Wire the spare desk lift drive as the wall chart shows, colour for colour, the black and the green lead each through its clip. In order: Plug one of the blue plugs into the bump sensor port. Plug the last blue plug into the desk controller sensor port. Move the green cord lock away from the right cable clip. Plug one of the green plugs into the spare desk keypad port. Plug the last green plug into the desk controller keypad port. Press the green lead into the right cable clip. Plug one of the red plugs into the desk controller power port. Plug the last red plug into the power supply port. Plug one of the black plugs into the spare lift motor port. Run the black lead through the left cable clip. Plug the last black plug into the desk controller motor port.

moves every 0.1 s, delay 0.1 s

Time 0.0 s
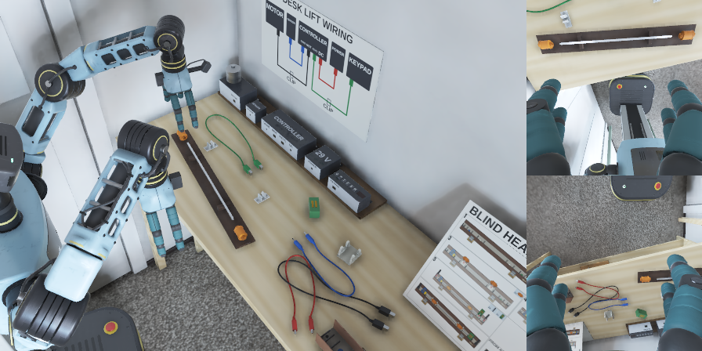C547 R450706407500600500461500592112t519434631i519566631m481566631r481434631e418684346 L447713506499600500539500408112t519566631i519434631m481434631r481566631e377687502

R499500500 L499500500
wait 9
B503499500
B511496499
B522492498
B533488498
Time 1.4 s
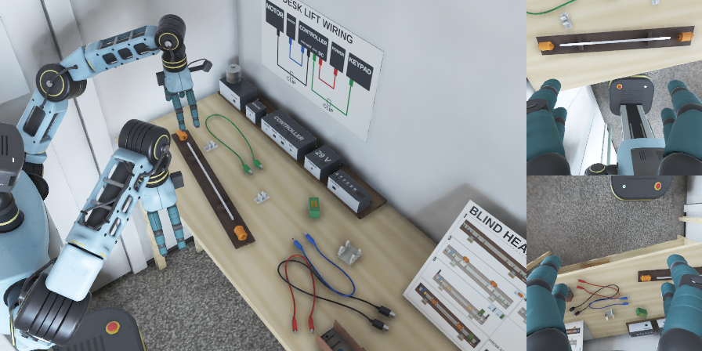C547 R451705407500600500461500592112t519434631i519566631m481566631r481434631e419684346 L448713506500600500539500408112t519566631i519434631m481434631r481566631e379687502

B543485498
L501500499 B551482497
B556480496
R499499499 B558479496
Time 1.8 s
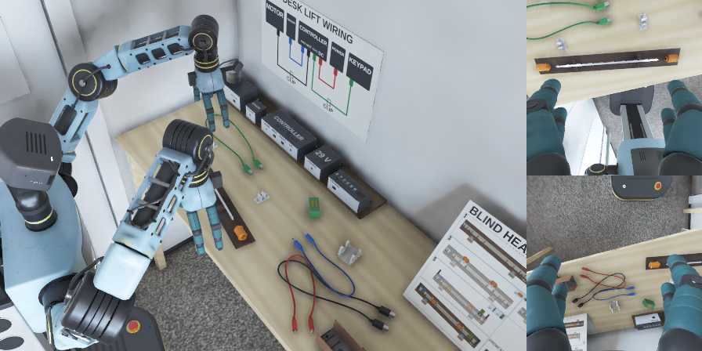C547 R469706407500600500462500592112t519434631i519566631m481566631r481434631e436684347 L467713506500600500538500408112t519566631i519434631m481434631r481566631e397688503

B558479496
B556480496
B552481497
B546484497
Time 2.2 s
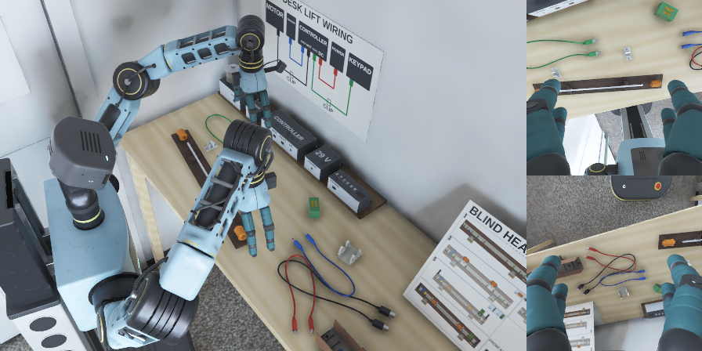C547 R497706407500600500463500593112t519434631i519566631m481566631r481434631e461684347 L497713506499600500537500407112t519566631i519434631m481434631r481566631e423687503

B537487498
B527491498
B515494499
hold
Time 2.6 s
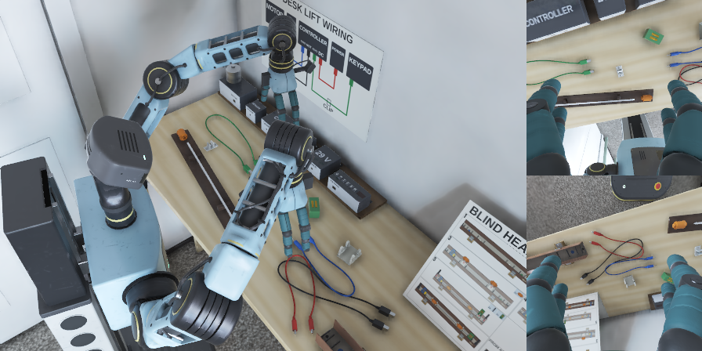C547 R513706407499600500464500593112t519434631i519566631m481566631r481434631e477684347 L512713506499600500536500407112t519566631i519434631m481434631r481566631e440687504

hold
hold
hold
hold
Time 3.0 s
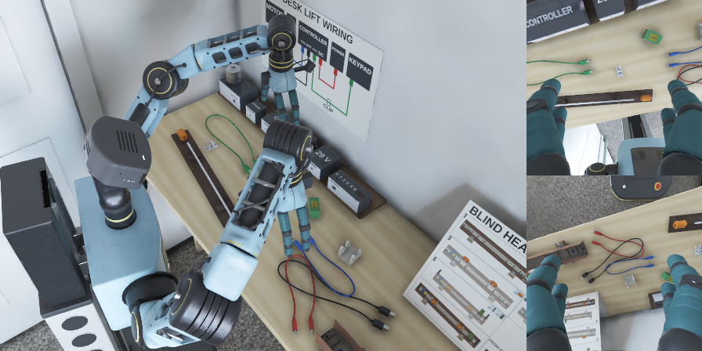C547 R512705407500600500464500593112t519434631i519566631m481566631r481434631e478684347 L512713506500600500536500407112t519566631i519434631m481434631r481566631e441687504

hold
hold
hold
hold
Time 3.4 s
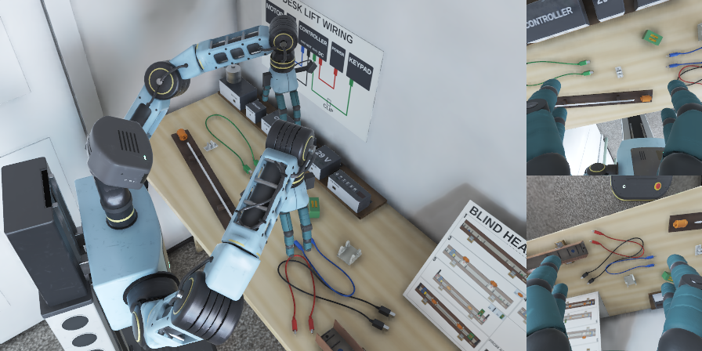C547 R513706407500600500464500593112t519434631i519566631m481566631r481434631e478684347 L512713506499600500536500407112t519566631i519434631m481434631r481566631e442687504

hold
R502508493 Lt500495500i500505500m500505500r500495500
R504518484 Lt500488500i500512500m500512500r500488500
R508531472 Lt500488500i500512500m500512500r500488500
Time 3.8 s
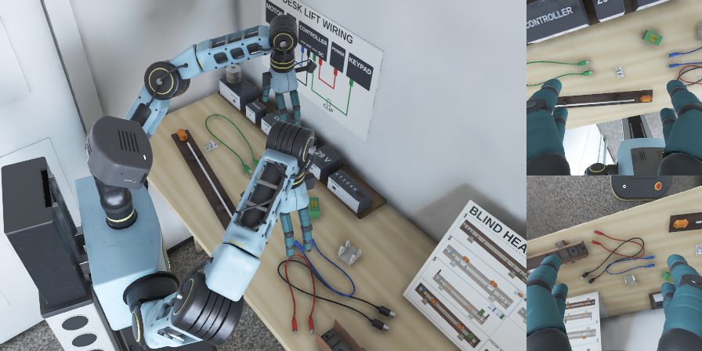C547 R513707406500600500464500593112t519434631i519566631m481566631r481434631e479684346 L512713506499600500536500407111t519563631i519436631m481436631r481564631e442687504

R511541463 Lt500489500i500511500m500511500r500489500
R513547459 Lt500489500i500511500m500511500r500489500
R513550457 Lt500489496i500511498m500511498r500489498
R513551456500499500500 Lt500489490i500511493m500511493r500489493
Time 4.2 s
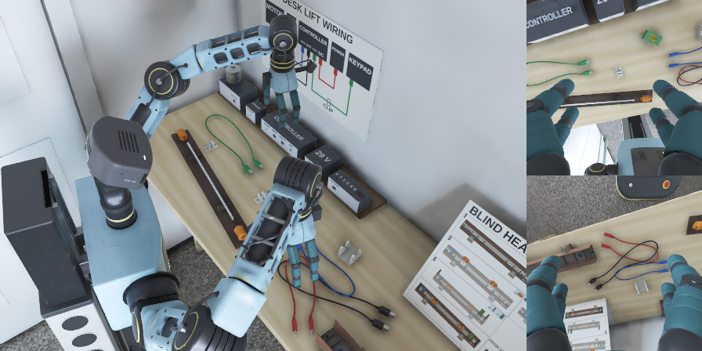C547 R517719395500600500464499593112t519434631i519566631m481566631r481434631e480691336 L512713506499600500536500407081t519548631i519450631m481450631r481550631e442687504

R513550457 Lt500484483i500513486m500513486r500487486
R512544462 Lt500486484i500516483m500516483r500484483
R509535470 Lt500489488i500513485m500513485r500487485
R505522481 Lt500491493i500510489m500510489r500490489
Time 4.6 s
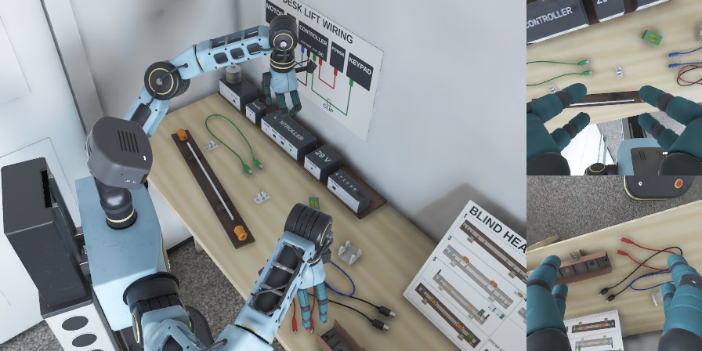C547 R521734382500600501463499593112t519434631i519566631m481566631r481434631e480703323 L512713506499600500536500407046t519530614i519468618m481468618r481533618e442687504

R502512490 Lt500491497i500508494m500508494r500492494
Lt500497499i500509497m500509497r500491497
Lt500496499i500503498m500503498r500497498
Li500504499m500504499r500496499
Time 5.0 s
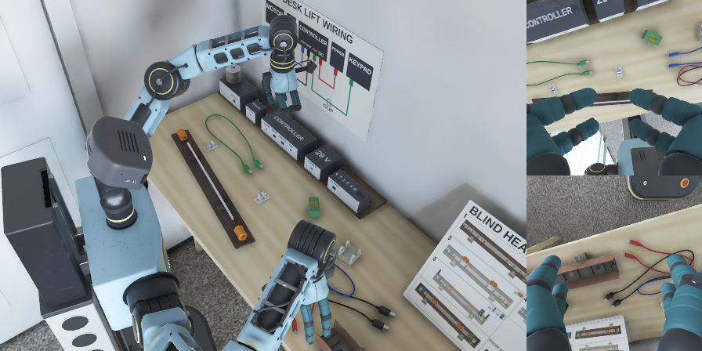C547 R522739378500600501463499593112t519434631i519566631m481566631r481434631e480709319 L512713506499600500536500407028t519522610i519478610m481478610r481522610e442687504

Lt500496498i500504498m500504498r500496498
Lt500499500i500501500m500501500r500499500
Lt500497499i500505498m500505498r500495498
R498498501 Lt500501501i500500501m500500501r500500501
L497499501
hold
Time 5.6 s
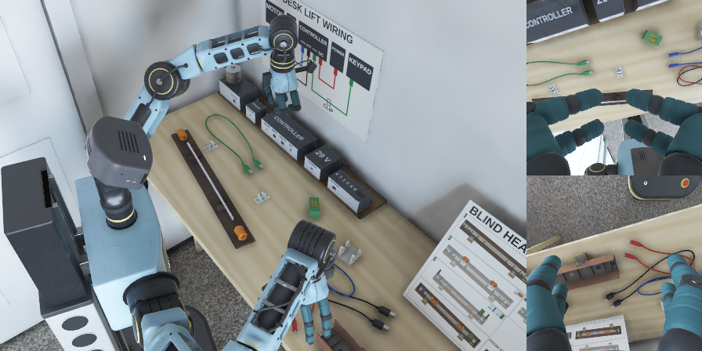C547 R522739378500600500463500593112t519434631i519566631m481566631r481434631e480709319 L512713506499600500536500407019t519518608i519482608m481482608r481518608e442687504

hold
hold
hold
L500503499500501500500
L505514493502507502500
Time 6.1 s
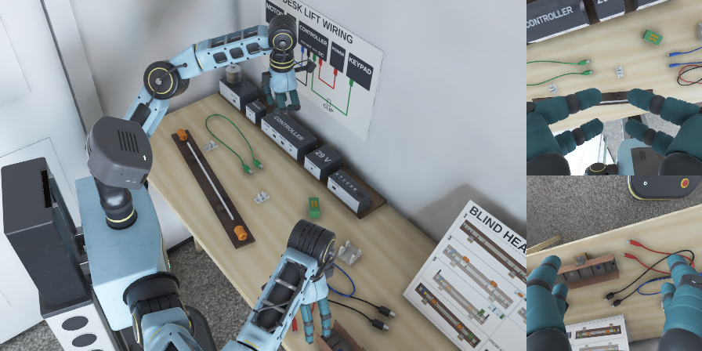C547 R522739378500600500463500593112t519434631i519566631m481566631r481434631e480709319 L512713506499600500536500407022t519519609i519481609m481481609r481519609e441687504

L515535480504518505500e519514499
L525561462506533509500e533526497
L533585442505547511500e545539496
L533601423503560510500e550550494
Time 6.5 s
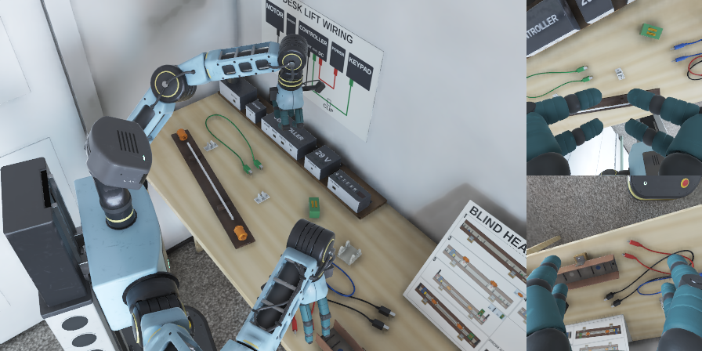C547 R522739378500600500463500593112t519434631i519566631m481566631r481434631e480709319 L517724499494600505516506401022t519519609i519481609m481481609r481519609e446690504

L527604406499568506500e551559493
R498499500 L518596396494571501500e546565492
L510578395489567496500e538565492
L503557405485557493500e529559493
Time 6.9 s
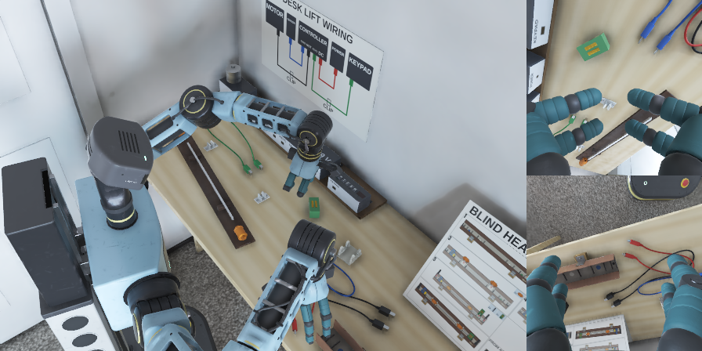C547 R522739378500600500463500593112t519434631i519566631m481566631r481434631e480709319 L526756471491599511448505415022t519519609i519481609m481481609r481519609e461707501

L500536424485543492500e520547494
L498520450488528493500e513534497
L499509473e506519499
hold
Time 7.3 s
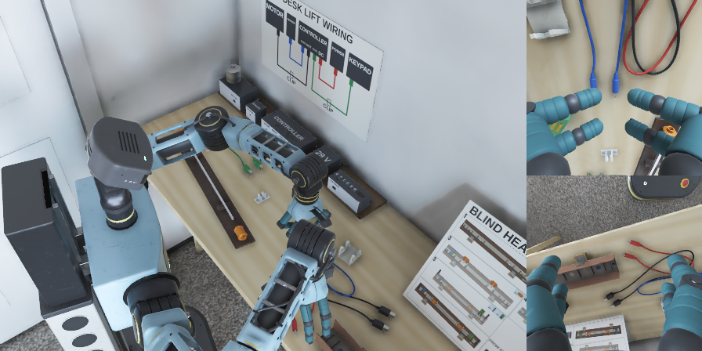C547 R522739378500600500463499593112t519434631i519566631m481566631r481434631e480709319 L527768448500600499416500446022t519519609i519481609m481481609r481519609e469722499

hold
hold
hold
L498503501
L498507501
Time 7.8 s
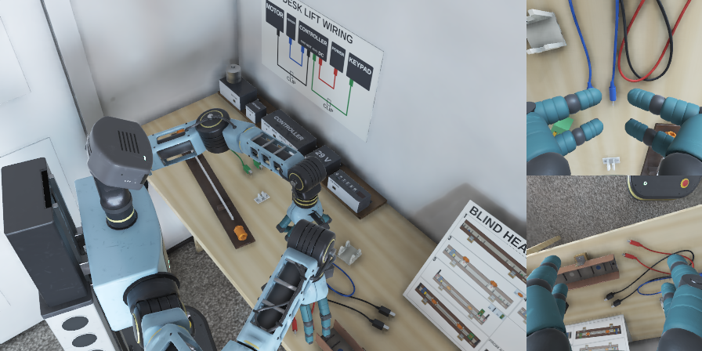C547 R522739378500600500463499593112t519434631i519566631m481566631r481434631e480709319 L527768446502600497414500449022t519519609i519481609m481481609r481519609e469724499

L498510501
L499512501
L499512501
L499512501
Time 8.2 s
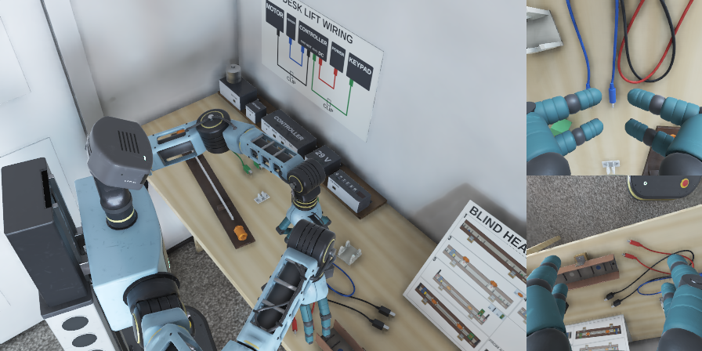C547 R522739378500600500463499593112t519434631i519566631m481566631r481434631e480709319 L527771447502600497414500449022t519519609i519481609m481481609r481519609e470726500

hold
L498505501
hold
hold
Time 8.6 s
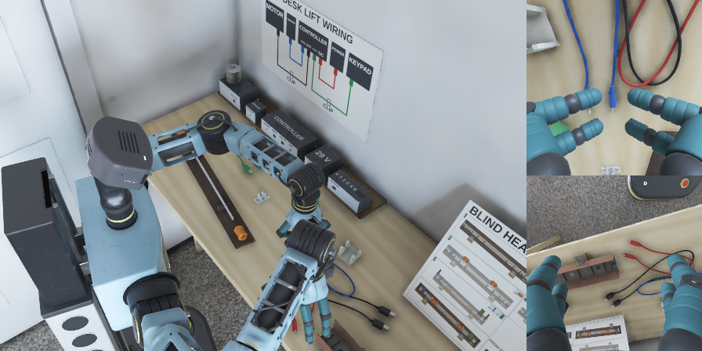C547 R522739378500600500463499593112t519434631i519566631m481566631r481434631e480709319 L527774447502600497414500449022t519519609i519481609m481481609r481519609e470727500

hold
hold
L500507501501499497500
L500515501503498494500
L501526502505497490500
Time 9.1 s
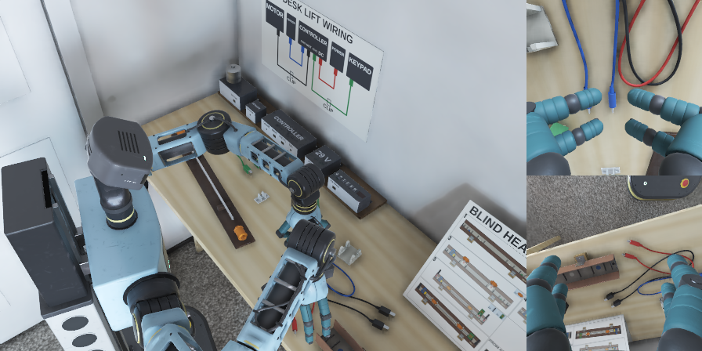C547 R522739378500600500463499593112t519434631i519566631m481566631r481434631e480709319 L527775447502600497414501449022t519519609i519481609m481481609r481519609e470727500

L501533502506496487500
L501533502506496489500
L500529502504497492500
L500522501
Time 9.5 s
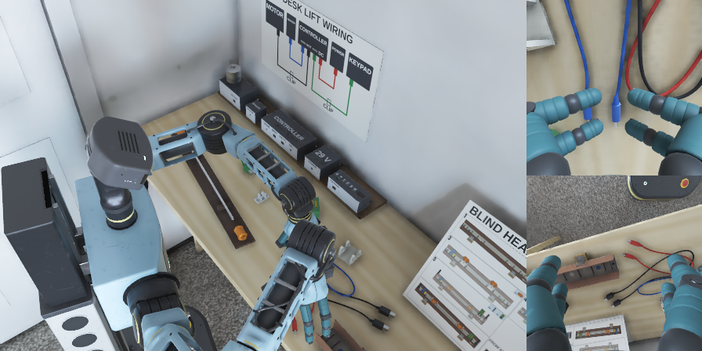C547 R522739378500600500463499593112t519434631i519566631m481566631r481434631e480709319 L528784447514599503417513446022t519519609i519481609m481481609r481519609e469729503

L499518501
L499512500
hold
Lt500496501i500505500m500505500r500496501
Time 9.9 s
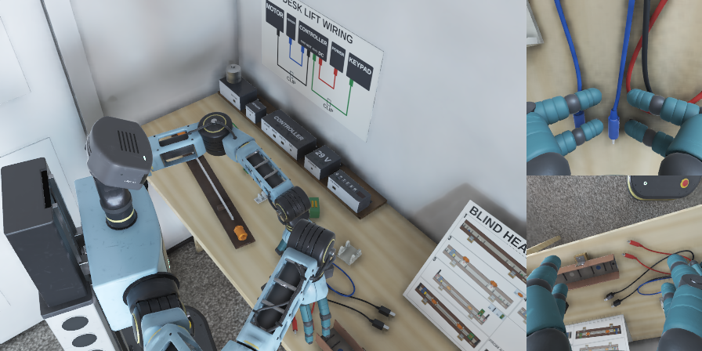C547 R522738378500600500463500593112t519434631i519566631m481566631r481434631e480709319 L528789447517598505418517445021t519518608i519481609m481481609r481518608e469731503

Lr500497502
Li500505500m500505500
Lt500497502i500505500m500505500r500497503
Lt500497502i500505500m500505500
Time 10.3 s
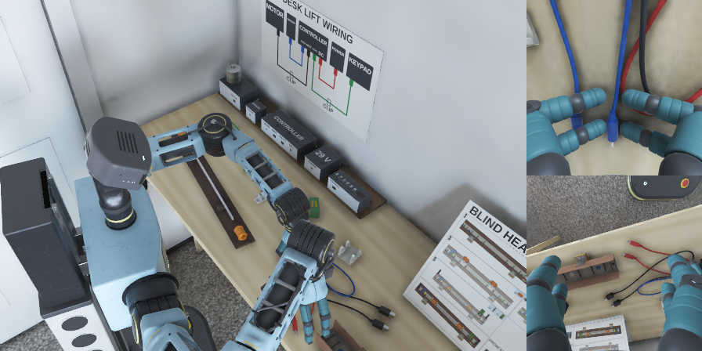C547 R522739378500600500463499593112t519434631i519566631m481566631r481434631e480709319 L528790447517598505418517445014t519514607i519485609m481485609r481514607e470732503

Lt500497502i500505500m500505500r500497503
Lt500496501i500505500m500500499r500503502
L500503502t500496501i500505500
Lt500496501i500505500
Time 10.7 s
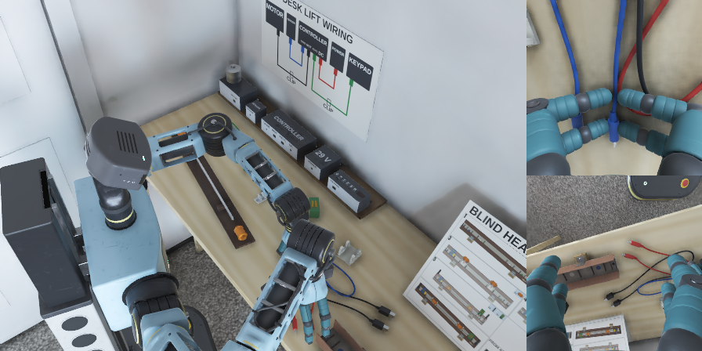C547 R522739378500600500463499593112t519434631i519566631m481566631r481434631e480709319 L528790447517598505418517445003t519510608i519491609m481487610r481511607e470732503

Lt500496501i500505500
Lt500501501i500506500
Lt500499500i500502498m500502499r500501502
Lt500498498i500505495m500505497r500498500
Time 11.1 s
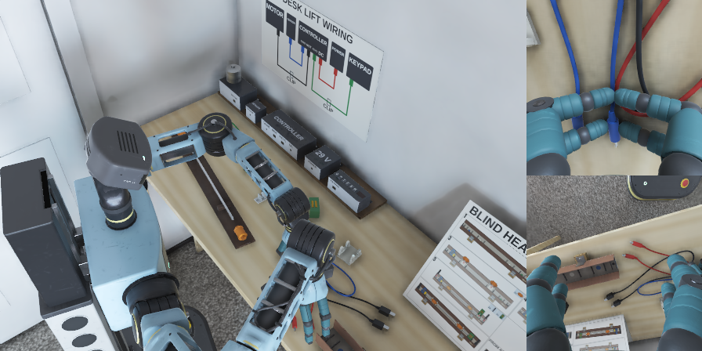C547 R522739378500600500463500593112t519434631i519566631m481566631r481434631e480709319 L528790447517598505418517445000t519507609i519493611m481486609r481512607e470731503

Lt500495497i500507493m500508495r500495498
Lt500495497i500509493m500508495r500493498
Lt500495497r500494498
hold
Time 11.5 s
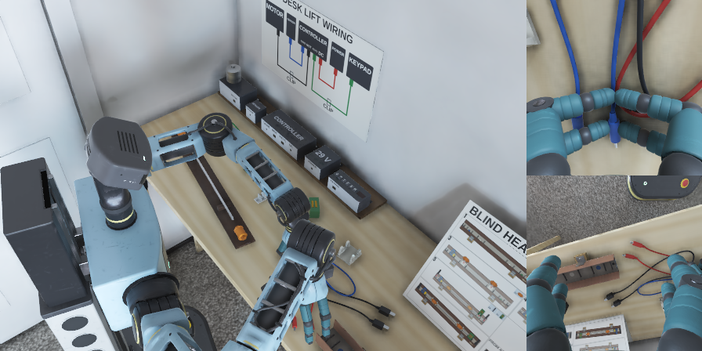C547 R522739378500600500463499593112t519434631i519566631m481566631r481434631e480709319 L528790447517598505418517445000t519507608i519494610m481489608r481511606e470732503

hold
Lt500492495i500513489m500511492r500491494
Lt500489492i500517484m500516487r500486490
L500498502t500489491i500518483m500516486r500486489
L499493501
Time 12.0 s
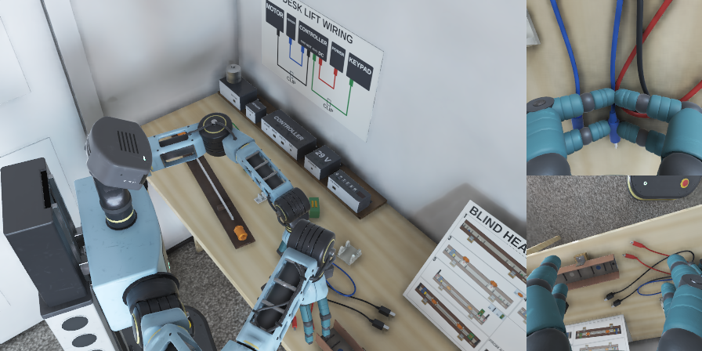C547 R522739378500600500463499593112t519434631i519566631m481566631r481434631e480709319 L528790447517598505418517445000t519506608i519494609m481489608r481510606e470732503

L499489501
L499484500
L499473500
L499460500
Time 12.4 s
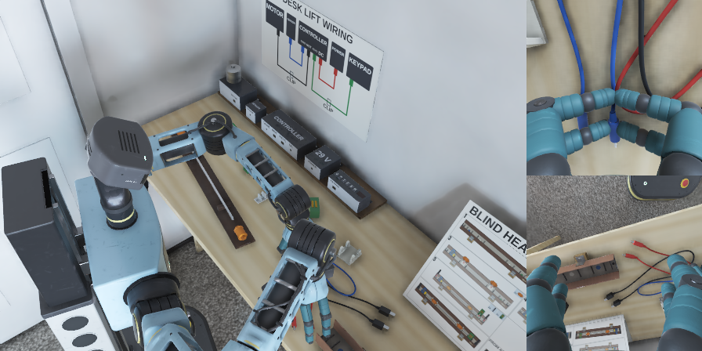C547 R522739378500600500463500593112t519434631i519566631m481566631r481434631e480709319 L528787448517598505418517445000t519507608i519494609m481489608r481510606e469730503

L499446501
L499436501
L499429502500496500500
L499427505500491501500
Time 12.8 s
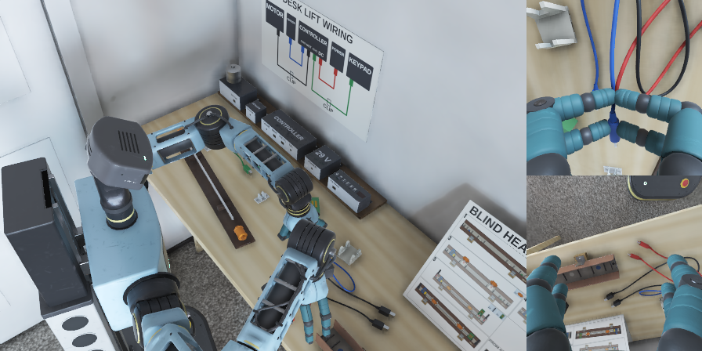C547 R522739378500600500463500593112t519434631i519566631m481566631r481434631e480709319 L528771448517598505418517445000t519507608i519494609m481489608r481510606e468724502

L499436510499479501500
L499448516499469502500
L500462520498461501500
L500472523498457501500
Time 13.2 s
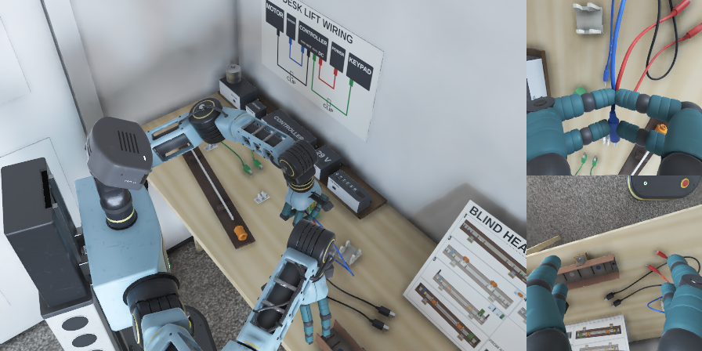C547 R522739378500600500463500593112t519434631i519566631m481566631r481434631e480709319 L528752451514599508432515428000t519507608i519495609m481489608r481510606e467715498

L499479524498456501500
L498484525498456501500
L497487525498456501500e495489500
L497489526498456501500e492488502
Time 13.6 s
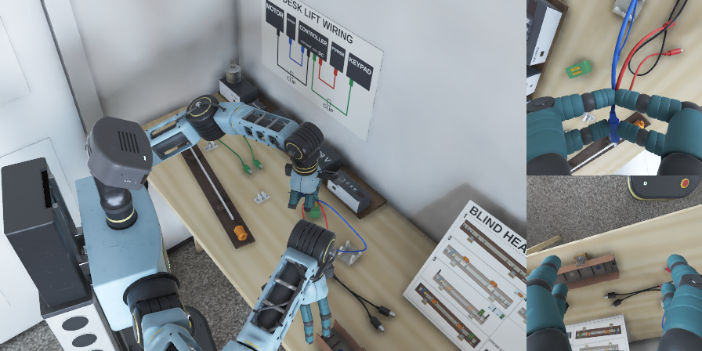C547 R522739378500600500463500593112t519434631i519566631m481566631r481434631e480709319 L528745458508599511472513405000t519507608i519495609m481489608r481510606e465712497

L496491526497455500500e493488504
L495492526497455500500
L494492526497456500500
L493492526498456499500i500517484
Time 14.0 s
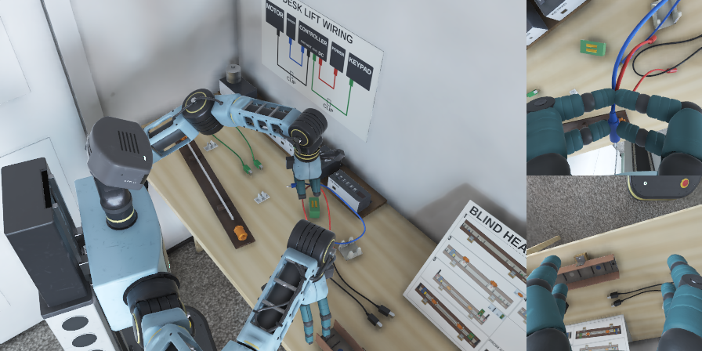C547 R522739378500600500463499593112t519434631i519566631m481566631r481434631e480709319 L527742466502599510519510402000t519507608i519495609m481489608r481510606e463708499

L491493526498456499500
L491494525498456499500
L490494525498456499500
L490493524498456498500
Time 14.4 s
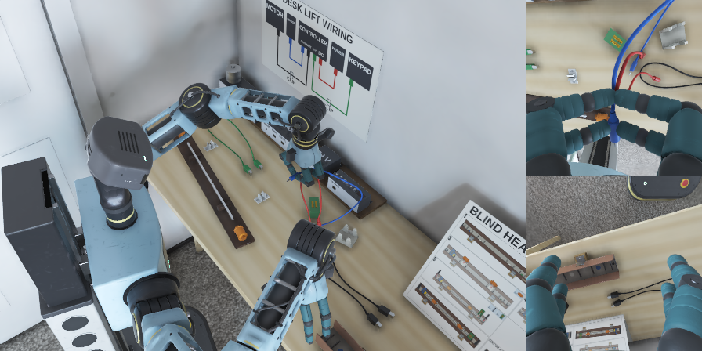C547 R522739378500600500463499593112t519434631i519566631m481566631r481434631e480709319 L525740474499600508562507422000t519507608i519495609m481489608r481510606e461707503

L489493523498456498500i500517483
L488493522499456498500
L487493521499456498500
L487494521499456498500
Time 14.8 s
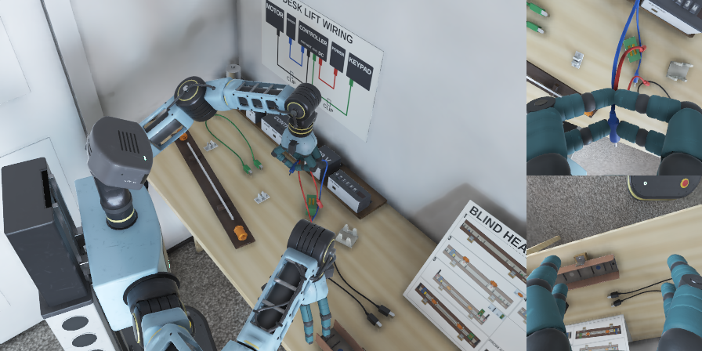C547 R522739378500600500463499593112t519434631i519566631m481566631r481434631e480709319 L522738481498600505591504459000t519506607i519495609m481489608r481510606e457706509

L487493520499455497500
L487493519499456497500
L489494516500461497500e486492512
L491495513500469498500
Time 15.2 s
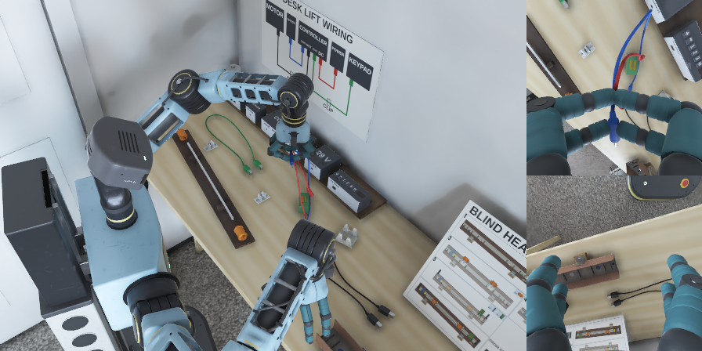C547 R522739378500600500463499593112t519434631i519566631m481566631r481434631e480709319 L518737487499600504600501505000t519506607i519495609m481489608r481510606e453705514

L494497508500480499500
hold
hold
L498499500
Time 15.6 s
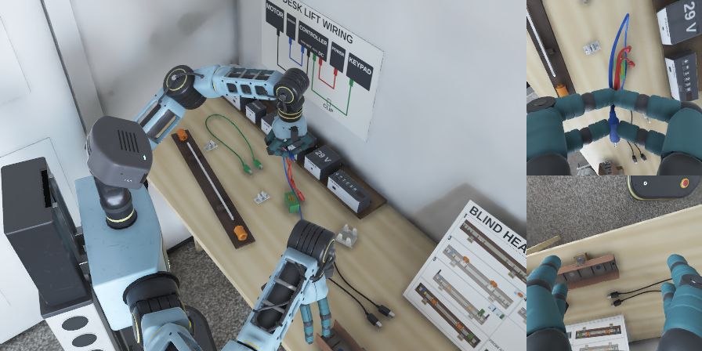C547 R522739378500600500463499593112t519434631i519566631m481566631r481434631e480709319 L517736489499600503596500527000t519506607i519495609m481489608r481510606e450703517

hold
hold
hold
hold
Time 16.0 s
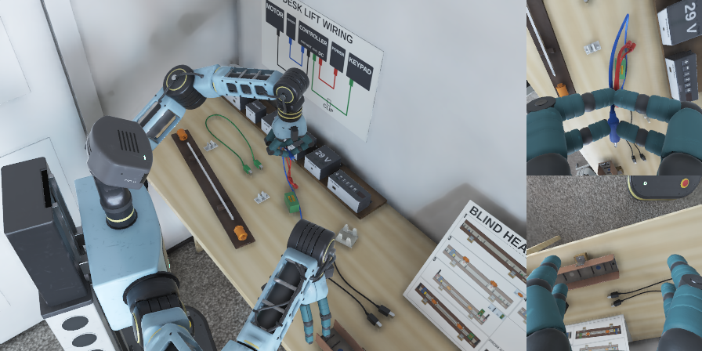C547 R522739378500600500463500593112t519434631i519566631m481566631r481434631e480709319 L517736489499600503596500528000t519506607i519495609m481489608r481510606e450703516

L495501508500492500500
L491502516501484499500
L486504528501472499500
L482505536501464498500
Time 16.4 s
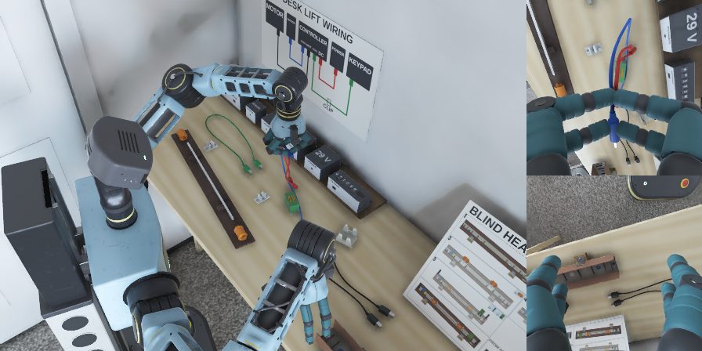C547 R522739378500600500463499593112t519434631i519566631m481566631r481434631e480709319 L516736492499600504593499537000t519506607i519495609m481489608r481510606e449703518

L481506541502459498500
L480506542502457499500
L480506542503456499500
L480506542503455500500
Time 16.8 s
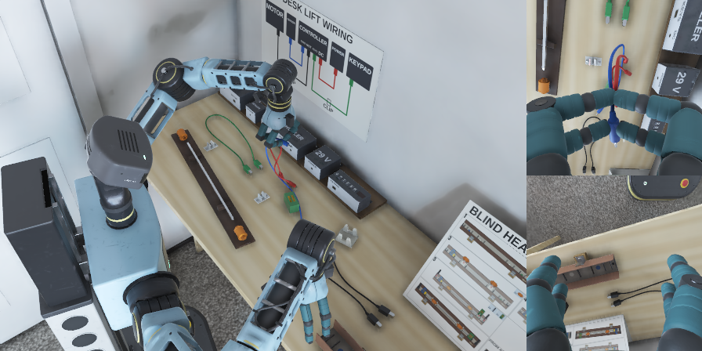C547 R522739378500600500463499593112t519434631i519566631m481566631r481434631e480709319 L510738504499600505569497572000t519506607i519495609m481489608r481510606e442703525

L481506541503455500500t500490493e480500513
L482506541503455500500
L483506541503455500500
L483506541503456501500
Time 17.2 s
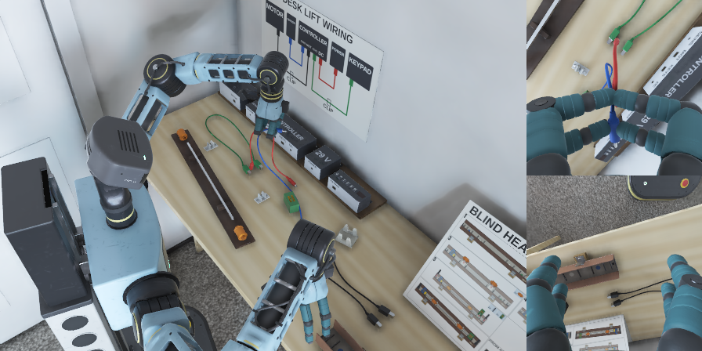C547 R522739378500600500463499593112t519434631i519566631m481566631r481434631e480709319 L504740517496600507527494596000t519505607i519495609m481489608r481510606e435703530

L481505544502456501500
L478504547502456501500
L471502553502458502500
L463499558502461502500r500486489
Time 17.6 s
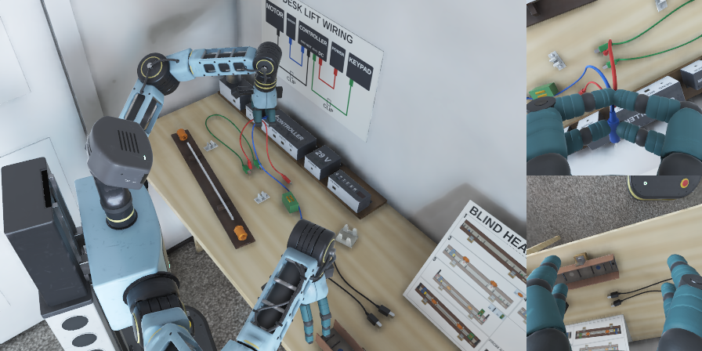C547 R522739378500600500463499593112t519434631i519566631m481566631r481434631e480709319 L499742530492599506480492598000t519505607i519495609m481489608r481510606e430705534

L456494559502470502500e467507515
L450491558502479501500m500516486e463508515
L446491555501488501500e461510515
L445495552e461514514
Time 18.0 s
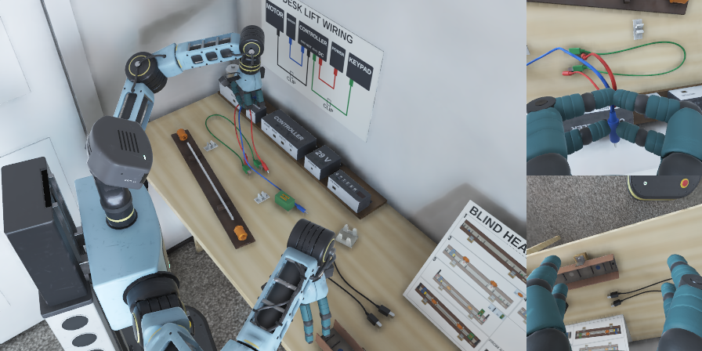C547 R522739378500600500463499593112t519434631i519566631m481566631r481434631e480709319 L485740549489599505450490586000t519505607i519495609m481489608r481510606e420707539

L452510548
L462527542
L478544532
L491556522
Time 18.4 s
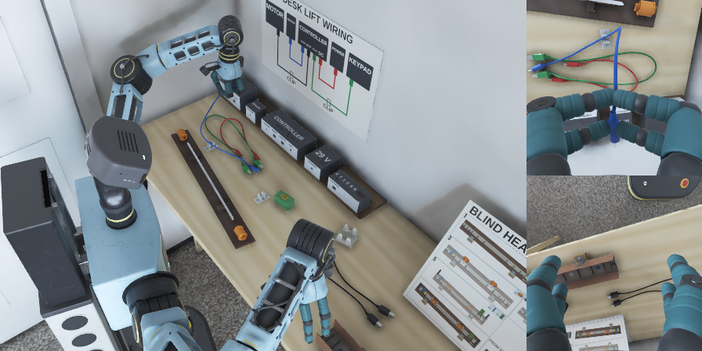C547 R522738378500600500463500593112t519434631i519566631m481566631r481434631e480709319 L471744563489599504447491584000t519505607i519495609m481489608r481510606e408713543

L501562514
L506564509
L508563507t500493494i500514486m500515488r500488491
L509561507t500496496i500510490m500511492r500491495
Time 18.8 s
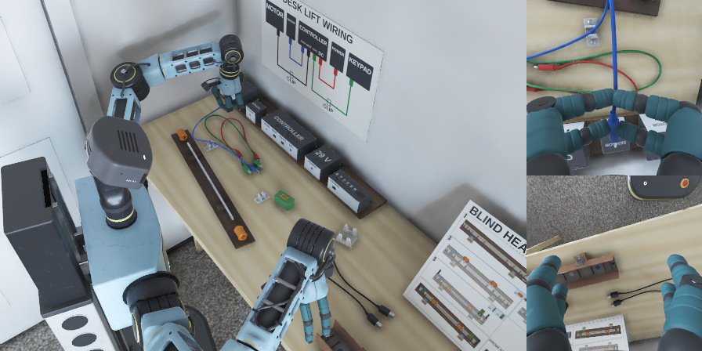C547 R522738379500600500463500593112t519434631i519566631m481566631r481434631e480709319 L471763568487599504447490584000t519505607i519495609m481489608r481510606e405721546

L509554507
L509543506t500491493i500516484m500516486r500486489
L507527504e506510502
hold
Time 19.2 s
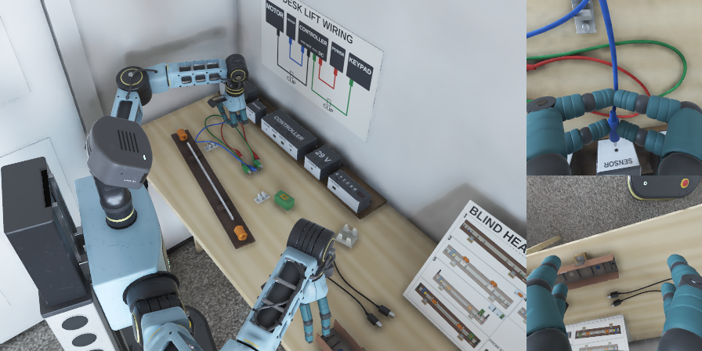C547 R522738379500600500463500593112t519434631i519566631m481566631r481434631e480709319 L474780571487599504447489584000t519505606i519496609m481489608r481510607e407725548

Lm500516486
L500501500
hold
hold
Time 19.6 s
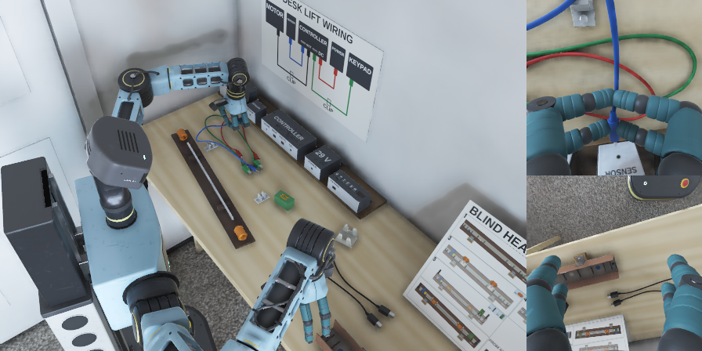C547 R522738378500600500463500593112t519434631i519566631m481566631r481434631e480709319 L475782571488599505447490584000t519505606i519496609m481489608r481510607e408727548

hold
hold
L503500503497499497500
L506501507495498494500
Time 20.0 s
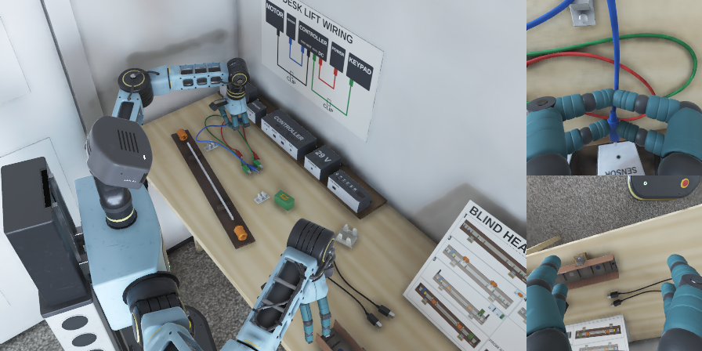C547 R522738378500600500463500593112t519434631i519566631m481566631r481434631e480709319 L475782571488599505447490584000t519505606i519496609m481489608r481510607e408727548

L508501509494498493500
L508501509494498494500
hold
hold
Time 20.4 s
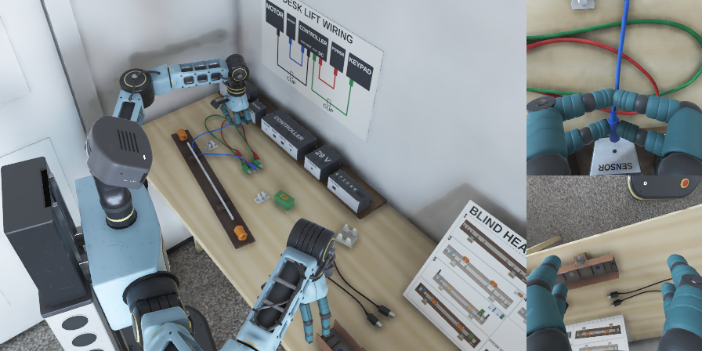C547 R522738379500600500463500593112t519434631i519566631m481566631r481434631e480709319 L477782574494600498445499584000t519505606i519496609m481489608r481510607e408728548

hold
Lt500492494i500514486m500515487r500487490
Lt500496497i500510491m500511492r500491494
Lt500499499i500505495m500506495r500495497
Lt500502502i500500499m500502499r500500501
Lt500503501i500499499m500502499
